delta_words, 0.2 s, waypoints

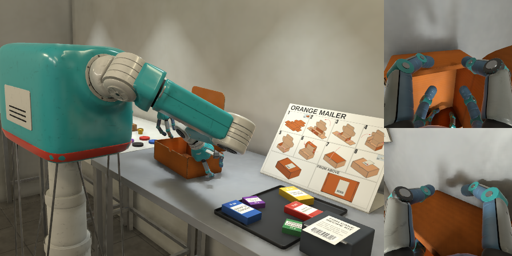R 92 419 1234, 45 80 40, -89 39 23, 57, tips 0 -34 123, 34 0 123, 0 36 123, -35 0 123. L -69 330 1416, 29 93 24, 10 -28 95, 56, tips 0 35 123, 35 0 123, 0 -35 123, -35 0 123. Base. Camera 448, 1 21 98, 100 -4 0

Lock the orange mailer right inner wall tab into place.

R right 1 up 1 cw 1 tipright 2 open 3t500499500i500500500m500502500r500500500 L right 1 open 1t500500500i501500500m500500500r500500500
